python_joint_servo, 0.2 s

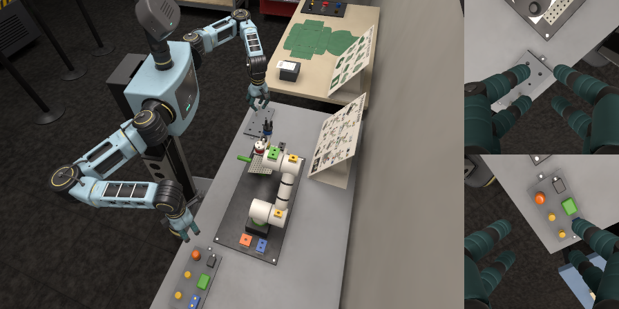R joints 98 131 -94 137 -92 95 -134, 220 -460 1075, 0 1 -100, 76 -64 0, 58, tips 18 -37 131, 19 37 131, -19 37 131, -19 -37 131. L joints 93 59 -97 131 -93 85 -76, 364 181 1052, 2 1 -100, -84 -54 -2, 21, tips 19 19 131, 19 -19 131, -19 -18 131, -19 19 131. Torso joints 804. Base. Camera 486 -736 1896, -17 58 -80, 98 21 -6
right.servo_j([1.706, 2.287, -1.635, 2.383, -1.599, 1.656, -2.345])
right.gripper.move(0.058)
right.move_thumb(0.018, -0.037, 0.131)
right.move_index(0.019, 0.037, 0.131)
right.move_middle(-0.019, 0.037, 0.131)
right.move_ring(-0.019, -0.037, 0.131)
left.servo_j([1.626, 1.038, -1.698, 2.283, -1.627, 1.489, -1.320])
left.gripper.move(0.021)
left.move_thumb(0.019, 0.019, 0.131)
left.move_index(0.019, -0.019, 0.131)
left.move_middle(-0.019, -0.018, 0.131)
left.move_ring(-0.019, 0.019, 0.131)
torso.move(0.804)
base.move(0.000, 0.000, 0.000)

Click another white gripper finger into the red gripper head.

right.servo_j([1.706, 2.285, -1.634, 2.383, -1.600, 1.657, -2.342])
right.move_thumb(0.018, -0.038, 0.131)
right.move_middle(-0.019, 0.038, 0.131)
right.move_ring(-0.019, -0.038, 0.131)
left.servo_j([1.571, 1.295, -1.775, 2.356, -1.732, 1.433, -1.127])
left.gripper.move(0.022)
